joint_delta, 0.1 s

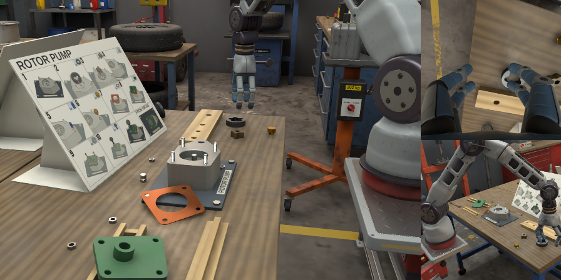R joints 50 37 96 0 46 -155, 683 -451 59, 0 0 -100, -26 97 0, 64, tips 18 -40 147, 18 40 146, -18 40 146, -18 -39 146. Torso joints 344. Base. Camera 554 849 405, 16 -92 -34, -98 -18 1

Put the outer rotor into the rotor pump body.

R499499501499499502501t500500500i500501501m500501501r500499501
